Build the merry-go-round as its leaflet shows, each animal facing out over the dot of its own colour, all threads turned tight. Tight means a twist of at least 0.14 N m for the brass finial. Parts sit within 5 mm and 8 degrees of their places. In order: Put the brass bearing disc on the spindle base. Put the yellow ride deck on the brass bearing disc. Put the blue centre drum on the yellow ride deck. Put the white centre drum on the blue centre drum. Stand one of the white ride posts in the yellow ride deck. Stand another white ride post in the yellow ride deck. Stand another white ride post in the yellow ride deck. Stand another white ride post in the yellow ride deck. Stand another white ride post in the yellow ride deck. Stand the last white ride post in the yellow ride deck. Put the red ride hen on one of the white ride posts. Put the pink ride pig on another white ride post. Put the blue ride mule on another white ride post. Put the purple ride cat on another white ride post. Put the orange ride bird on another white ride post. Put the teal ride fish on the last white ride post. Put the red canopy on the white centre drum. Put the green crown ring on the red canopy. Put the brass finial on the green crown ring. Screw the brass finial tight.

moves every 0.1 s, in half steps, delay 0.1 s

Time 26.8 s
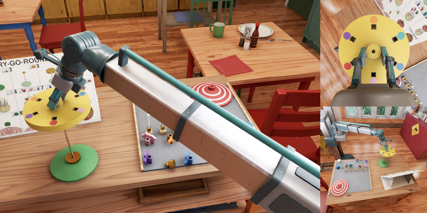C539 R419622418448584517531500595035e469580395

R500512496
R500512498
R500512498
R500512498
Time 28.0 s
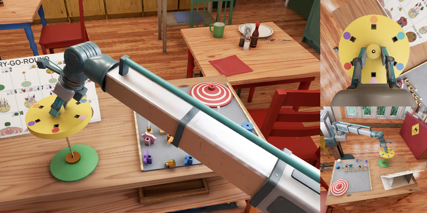C539 R419629418448584517531500595035e469586394

R502512500
R502512500
R500512500
R500514500
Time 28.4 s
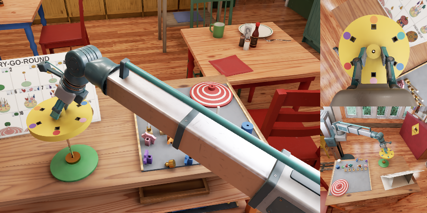C539 R419631418448584517531500595035e469589394

R500512498
hold
hold
R500498500
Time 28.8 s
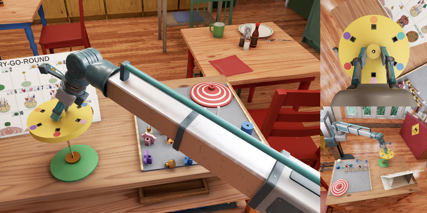C539 R419633418448583517531500595035e469590394

hold
hold
hold
hold
hold
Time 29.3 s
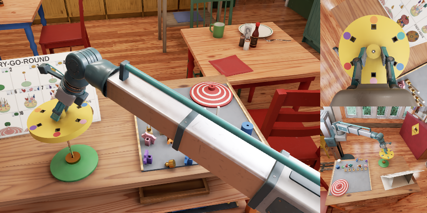C539 R419633418448584517531500595035e469590394

R502498498
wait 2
R502504498
R502506500
R500506500
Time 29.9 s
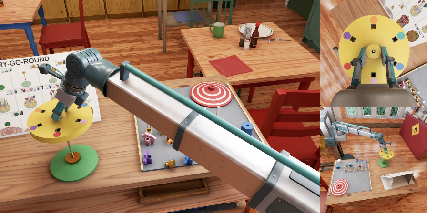C539 R419633418448584517531500595035e469590394

hold
hold
R502516498
R502536498
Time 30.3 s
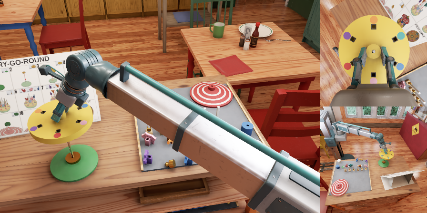C539 R419634418448584517531500595035e469591394

R502562500
R500578500
R500588500
R500594500
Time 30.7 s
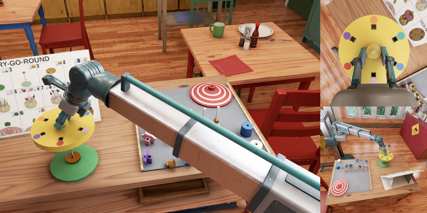C539 R419644418448584517531500595035e469598394

R502594498
R502594498
R502594498
R500590500
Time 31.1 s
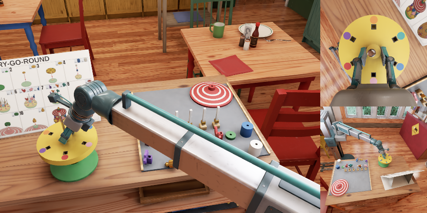C539 R419660418448584517531500595035e469612394

R500580500
R502566500
R502548500
R502532500
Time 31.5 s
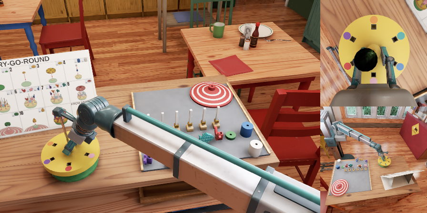C539 R419673418448584517531500595035e469624394

hold
R500504500
hold
hold
R500500498500500500512
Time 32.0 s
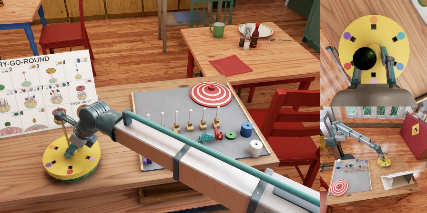C539 R419676418448584517531500595035e469628394

hold
hold
hold
R508494499
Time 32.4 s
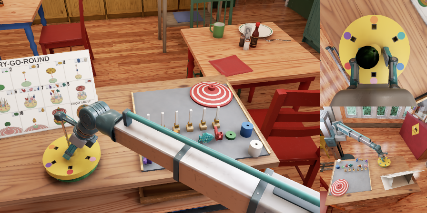C539 R419676418448584517531500595047e469628394

R525484494
R551468488
R579456486
R605458494
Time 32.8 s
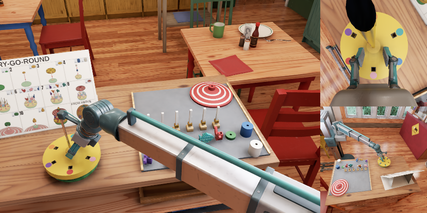C539 R424673417448584517531500595047e472626393

R626472509
R635488522500500500503
R640498532
R642502534
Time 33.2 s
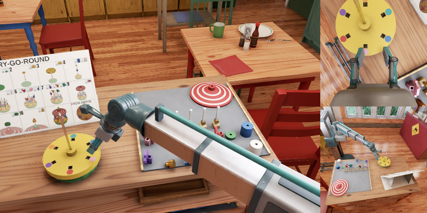C539 R444669418448584517531500595050e490621392

R644502536
R644502536
R644502536500502500500
R642502536
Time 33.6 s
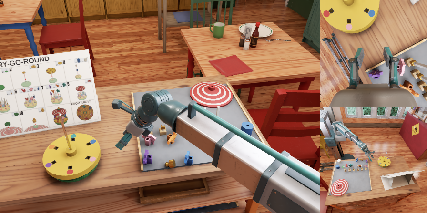C539 R467669424448584517531500595050e511622395

R642502536
R642502536
R644502536
R644504536500500498503
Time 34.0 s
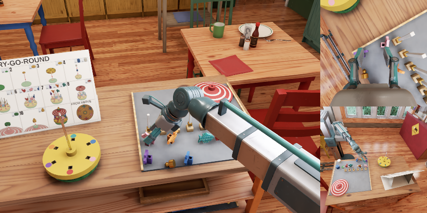C539 R491669429448583517532500595050e532622399

R644502536
R642504536500502498500
R642502534
R642502534
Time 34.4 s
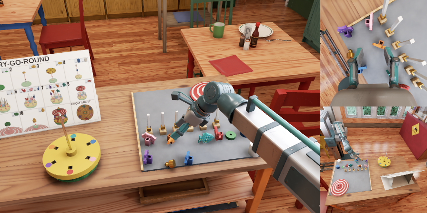C539 R514669435448584517532500595053e553622402

R644502536
R644502536
R644504536
R642502536500500500503
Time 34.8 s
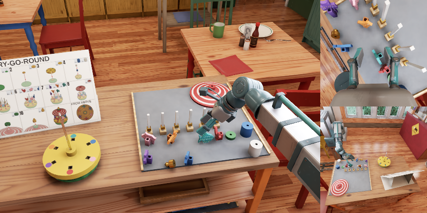C539 R538670441448584518532500595053e572622406

R642502536
R642502536
R642504536500502498500
R632504534
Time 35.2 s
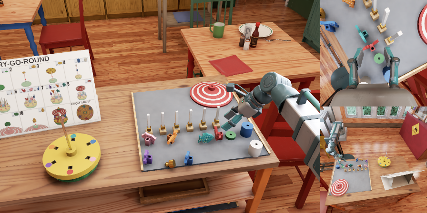C539 R561670446448583518532500595053e592623411

R616504528
R589508522
R559518514
R531522508
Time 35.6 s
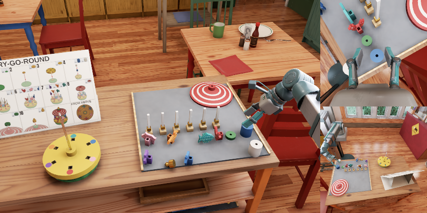C539 R579671451448584518533500594056e608623415

hold
R504508502
hold
hold
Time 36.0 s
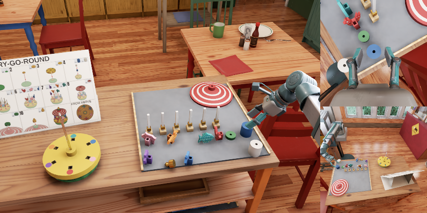C539 R582673452448584518533500594056e611625416

R500516500
R500532500
R500552500
R500558500
R500554500
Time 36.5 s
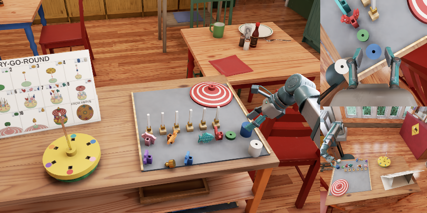C539 R582677452449584518533500594056e611629416

R500540500
R500524500
hold
hold
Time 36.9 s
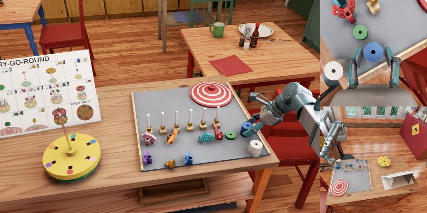C539 R582685452449584518533500594056e611635416

R500502500500500500476
hold
R500500500
hold
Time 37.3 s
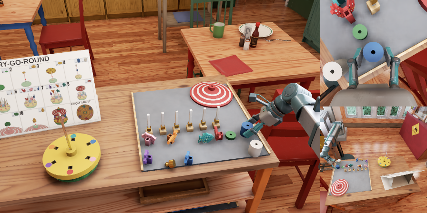C539 R582686452449584518533500594050e611636416

hold
hold
hold
hold
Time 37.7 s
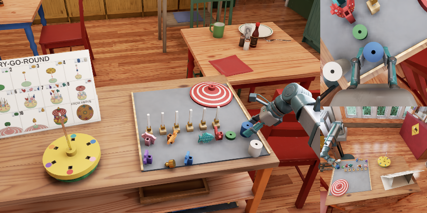C539 R582685452449584518533500594043e611635416

R500478500
R496458498
R476436494
R451428490
R415432482
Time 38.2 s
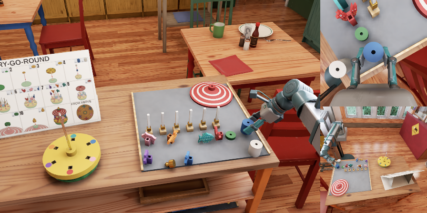C539 R581680451449584518533500594043e611631416

R389442476
R372450473
R364454472
R362454470
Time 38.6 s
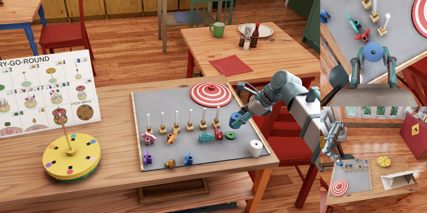C539 R566670448449584518533500594043e597622413

R360454470
R360454470500498502500
R360452470
R362454470
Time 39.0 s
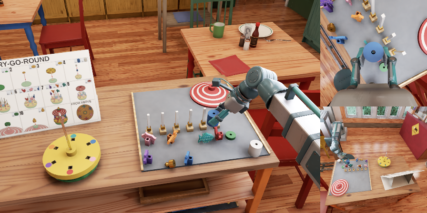C539 R543662444449584518533500594043e578616409

R362452470
R362454470
R360454470
R360454470
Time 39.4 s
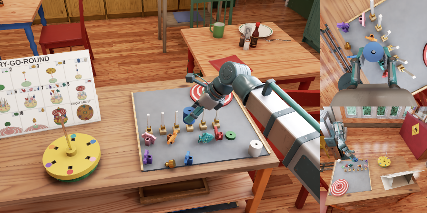C539 R520655439449584518532500595043e559610406

R360454470
R362454470
R362452470
R362454470
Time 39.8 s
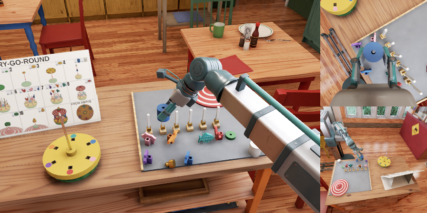C539 R497647434449584518532500595043e540603403

R360454470
R360454472
R360452470500498500500
R362454472
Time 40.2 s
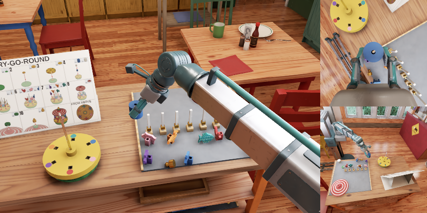C539 R474640430449584518533500595043e519597401

R362452470
R362454470
R362452470
R362454470
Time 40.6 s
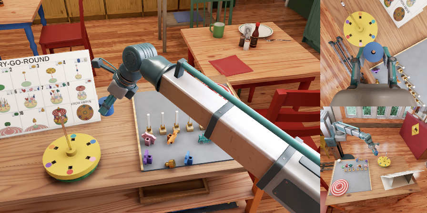C539 R452632425449584517532500595043e498590398

R364454470
R378460473500498502500
R397468479
R429488485
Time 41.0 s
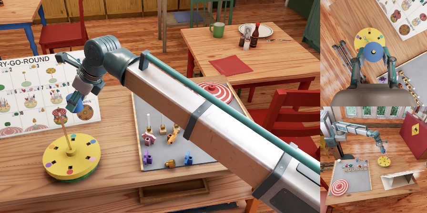C539 R429625420449584517532500595043e478583396

R455504491
R478512494
hold
hold
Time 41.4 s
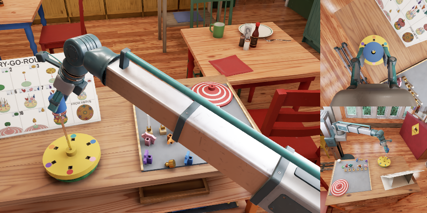C539 R420624418448584517531500595043e469582395

R500500500
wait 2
R500502500
R500508498
R498512498
R498514498
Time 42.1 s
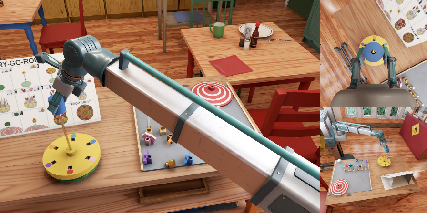C539 R419625418448584517531500595043e469583395

R498514498
R498514500
R500516500
R500516500
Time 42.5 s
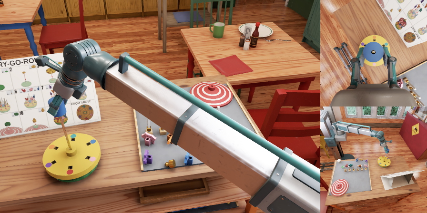C539 R419627418448584517531500595043e468585394

R500516500
R500514500
R500514500
R500510500
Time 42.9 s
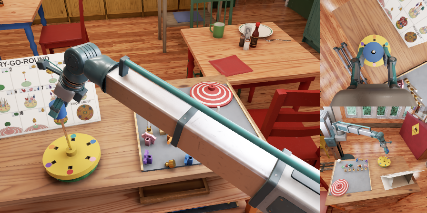C539 R419630418448584517531500595043e468587394

R500506500
hold
hold
R500516500
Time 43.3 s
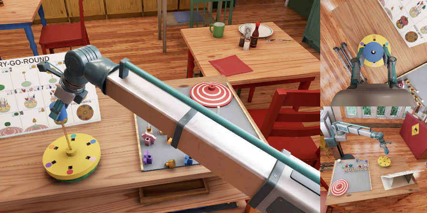C539 R419631418448584517531500595043e468588394

R500534500
R500558500
R500572500
R500582500
